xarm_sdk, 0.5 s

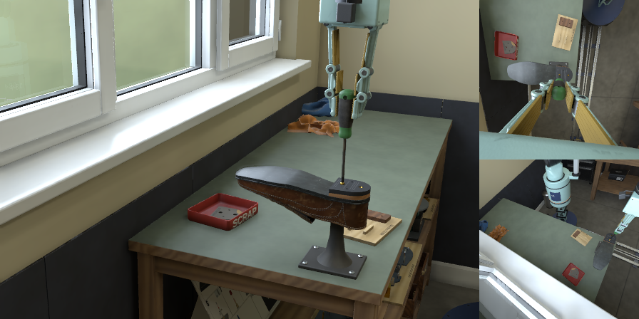R 633 594 1144, 0 1 -100, -94 35 0, 31. Base. Camera 692 1876 1429, 12 -94 -31, -99 -13 2
arm.set_servo_cartesian([632.6, 594.4, 1143.5, 179.8, 0.8, -110.6])
arm.set_gripper_position(150)
base.move(0.0, 0.0, 0.0)

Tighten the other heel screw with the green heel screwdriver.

arm.set_servo_cartesian([634.5, 591.6, 1141.4, 180.2, 0.7, -157.3])
arm.set_gripper_position(1)
